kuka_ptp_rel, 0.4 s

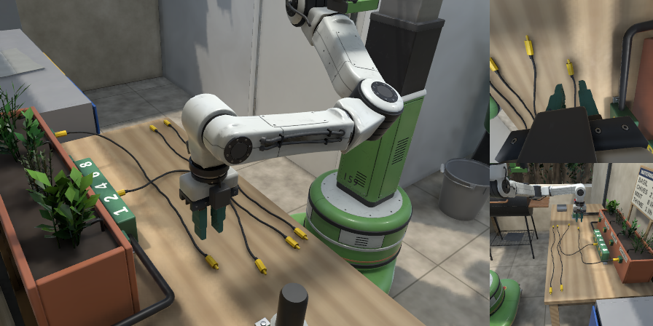R joints -73 69 80 84 -68 -97 -96, 787 250 89, 0 0 -100, 100 -2 0, 26. Torso joints 437. Base. Camera 1109 761 613, -52 -67 -53, -80 59 5

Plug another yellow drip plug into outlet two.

PTP_REL {A1 -0.27, A2 -0.28, A3 0.43, A4 -0.54, A5 0.27, A6 0.66, A7 0.64}
